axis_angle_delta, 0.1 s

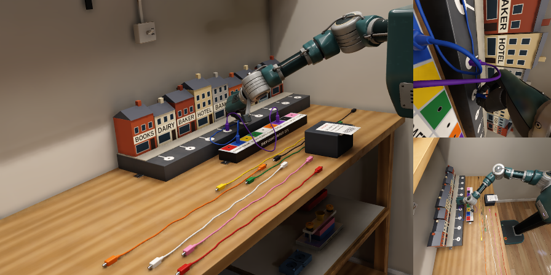R 733 -242 71, 17 -70 -69, 97 25 -2, 0, tips 13 36 124, 16 58 127, 7 45 63, -10 43 56, -22 41 50. Base. Camera -221 1047 550, 63 -71 -32, -77 -64 -8

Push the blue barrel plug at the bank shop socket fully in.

position: 0.0 0.0 -0.1; rotation: 0.66 0.75 0.05 0.1; gripper: 0.0; thumb: 0.2 0.9 -0.2; index: 0.2 -1.3 -0.4; middle: 0.0 0.0 0.0; ring: 0.0 0.0 0.0; little: 0.0 0.0 0.1
base: 0.0 0.0 0.0
